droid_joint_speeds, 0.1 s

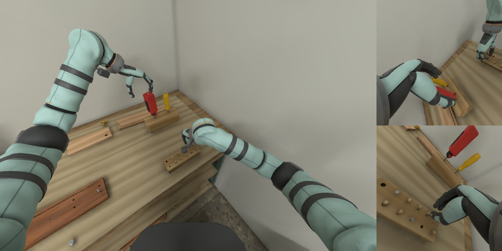R joints 49 24 -48 105 57 -97 69, 473 2 88, 0 0 -100, 88 47 0, 10, tips 13 30 103, 18 50 104, 3 54 104. L joints 66 41 -16 78 113 -115 17, 576 186 297, -3 -3 -100, -55 84 -1, 61, tips 13 -2 104, 18 -76 105, 4 -76 105. Torso joints 295. Base. Head 0 42. Camera 116 0 584, 69 0 -72, 0 -100 0

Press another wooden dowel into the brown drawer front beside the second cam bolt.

[0.00, 0.00, 0.00, 0.00, 0.00, 0.00, 0.00, 0.87, 0.008, 0.027, -0.007, 0.003, -0.018, -0.001, 0.000, 0.000, 0.000, 0.00, 0.00, 0.00, 0.00, 0.00, 0.00, 0.00, 0.24, 0.000, 0.000, 0.000, 0.000, 0.000, 0.000, 0.000, 0.000, 0.000, 0.000, 0.000, 0.000, 0.00, 0.00, 0.00]
